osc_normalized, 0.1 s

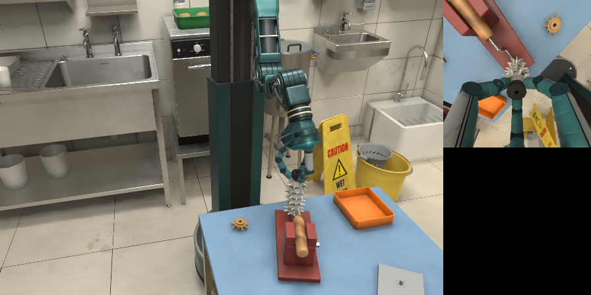R 594 -146 1030, 1 -1 -100, -100 7 -1, 25, tips 0 -21 152, 18 10 152, -18 10 152. Base. Camera 1275 -638 1591, -80 33 -50, 39 92 -2

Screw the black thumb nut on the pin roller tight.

[-0.006, 0.003, 0.000, -0.002, 0.000, 0.017, 0.84, 0.000, -0.031, 0.006, 0.038, 0.019, 0.013, -0.038, 0.019, 0.012, 0.000, 0.000, 0.000]
